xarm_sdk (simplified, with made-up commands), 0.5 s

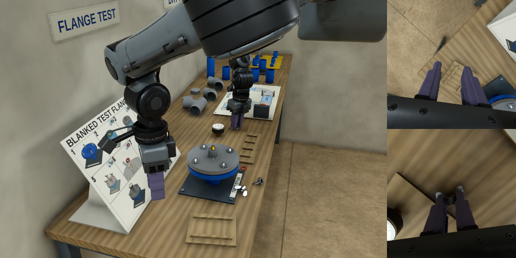R 303 -326 26, 11 -6 -99, -61 -79 -2, 18. L 336 400 215, 0 0 -100, 56 -83 0, 35. Base. Camera 74 893 636, 29 -84 -45, -95 -32 -3
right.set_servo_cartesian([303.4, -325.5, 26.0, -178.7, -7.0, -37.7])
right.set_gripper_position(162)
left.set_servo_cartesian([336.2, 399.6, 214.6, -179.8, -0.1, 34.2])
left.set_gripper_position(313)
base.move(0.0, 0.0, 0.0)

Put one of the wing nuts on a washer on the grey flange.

right.set_servo_cartesian([304.1, -325.1, 58.5, -178.7, -7.0, -37.7])
right.set_gripper_position(1)
left.set_servo_cartesian([336.3, 399.5, 214.6, -179.8, -0.1, 34.2])
base.move(0.1, 0.2, 0.0)
